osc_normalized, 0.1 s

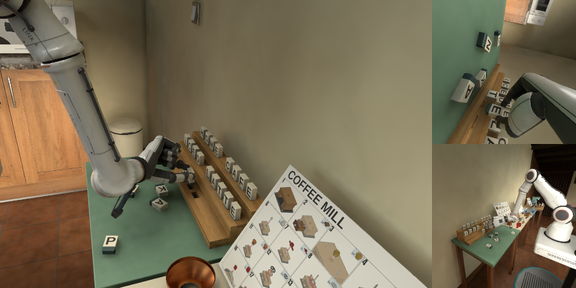R 683 52 91, 91 7 -40, -4 99 10, 13, tips 21 42 176, 22 89 178, 9 64 89, -15 61 79, -31 59 72. Base. Camera 424 -747 620, 36 81 -46, 93 -36 8

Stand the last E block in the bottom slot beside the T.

[0.000, 0.004, -0.016, 0.008, 0.005, 0.014, 1.00, 0.000, 0.000, 0.000, 0.000, 0.000, 0.000, 0.000, 0.000, 0.000, 0.000, 0.000, 0.000, 0.000, 0.000, 0.000, 0.000, 0.000, 0.000]
